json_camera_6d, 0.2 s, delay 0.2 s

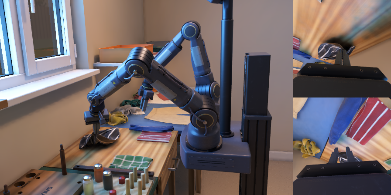R -22 63 1672, -21 94 28, 34 34 -88, 25. L -248 164 1422, -13 77 63, -93 12 -33, 2. Base. Camera 1353, -4 -97 -23
{"right": {"position": [-0.022, 0.063, 1.672], "rotation": [0.918, 0.091, 0.387, 0.336, 0.343, -0.877], "gripper": 0.025}, "left": {"position": [-0.248, 0.164, 1.422], "rotation": [0.331, 0.631, -0.701, -0.935, 0.118, -0.335], "gripper": 0.002}, "base": [0.000, 0.000, 0.000]}

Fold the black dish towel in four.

{"right": {"position": [-0.022, 0.063, 1.672], "rotation": [0.918, 0.091, 0.387, 0.336, 0.342, -0.878], "gripper": 0.025}, "left": {"position": [-0.248, 0.151, 1.419], "rotation": [0.303, 0.634, -0.712, -0.947, 0.112, -0.302], "gripper": 0.005}, "base": [0.000, 0.000, 0.000]}
